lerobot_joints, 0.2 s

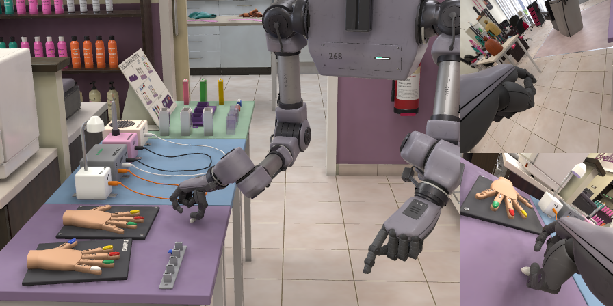R joints -13 -1 100 -51 -93 101, 302 -406 16, 2 -24 -97, -18 -96 24, 11, tips 15 28 109, 22 64 109, 5 44 74, -11 40 66, -27 37 59. L joints 23 2 94 22 -79 -20, 598 212 124, 4 -12 -99, -91 41 -9, 0, tips 27 -83 88, 26 -110 121, 5 -41 64, -11 -37 59, -27 -37 55. Torso joints 498. Base. Camera 1826 457 739, -86 -41 -30, -42 91 -2
{"right_j1.pos": -12.9, "right_j2.pos": -1.1, "right_j3.pos": 99.8, "right_j4.pos": -51.4, "right_j5.pos": -93.1, "right_j6.pos": 101.1, "right_grip.pos": 11, "right_thumb_x.pos": 15.2, "right_thumb_y.pos": 28.2, "right_thumb_z.pos": 108.7, "right_index_x.pos": 22.5, "right_index_y.pos": 64.3, "right_index_z.pos": 109.4, "right_middle_x.pos": 5.0, "right_middle_y.pos": 43.8, "right_middle_z.pos": 74.1, "right_ring_x.pos": -11.3, "right_ring_y.pos": 39.9, "right_ring_z.pos": 66.4, "right_little_x.pos": -27.0, "right_little_y.pos": 37.2, "right_little_z.pos": 59.2, "left_j1.pos": 22.8, "left_j2.pos": 1.5, "left_j3.pos": 93.8, "left_j4.pos": 21.8, "left_j5.pos": -79.2, "left_j6.pos": -19.6, "left_grip.pos": 0, "left_thumb_x.pos": 26.8, "left_thumb_y.pos": -83.3, "left_thumb_z.pos": 87.7, "left_index_x.pos": 26.5, "left_index_y.pos": -110.2, "left_index_z.pos": 121.1, "left_middle_x.pos": 5.0, "left_middle_y.pos": -40.6, "left_middle_z.pos": 63.6, "left_ring_x.pos": -11.2, "left_ring_y.pos": -37.5, "left_ring_z.pos": 58.9, "left_little_x.pos": -26.9, "left_little_y.pos": -36.6, "left_little_z.pos": 54.8, "t1.pos": 498.2, "forward.pos": 0.0, "left.pos": 0.0, "turn_left.pos": 0.0}

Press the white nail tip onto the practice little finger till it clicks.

{"right_j1.pos": -12.8, "right_j2.pos": -0.8, "right_j3.pos": 103.5, "right_j4.pos": -46.5, "right_j5.pos": -96.0, "right_j6.pos": 97.7, "right_grip.pos": 11, "right_thumb_x.pos": 15.6, "right_thumb_y.pos": 28.2, "right_thumb_z.pos": 108.3, "right_index_x.pos": 22.4, "right_index_y.pos": 64.5, "right_index_z.pos": 109.7, "right_middle_x.pos": 5.0, "right_middle_y.pos": 43.9, "right_middle_z.pos": 74.1, "right_ring_x.pos": -11.3, "right_ring_y.pos": 40.0, "right_ring_z.pos": 65.9, "right_little_x.pos": -27.1, "right_little_y.pos": 37.3, "right_little_z.pos": 59.8, "left_j1.pos": 22.8, "left_j2.pos": 1.5, "left_j3.pos": 93.8, "left_j4.pos": 21.8, "left_j5.pos": -79.2, "left_j6.pos": -19.6, "left_grip.pos": 0, "left_thumb_x.pos": 26.9, "left_thumb_y.pos": -83.1, "left_thumb_z.pos": 87.6, "left_index_x.pos": 26.6, "left_index_y.pos": -110.7, "left_index_z.pos": 121.3, "left_middle_x.pos": 5.0, "left_middle_y.pos": -40.0, "left_middle_z.pos": 64.0, "left_ring_x.pos": -11.1, "left_ring_y.pos": -37.5, "left_ring_z.pos": 58.8, "left_little_x.pos": -26.7, "left_little_y.pos": -36.6, "left_little_z.pos": 54.8, "t1.pos": 498.2, "forward.pos": 0.0, "left.pos": 0.0, "turn_left.pos": 0.0}
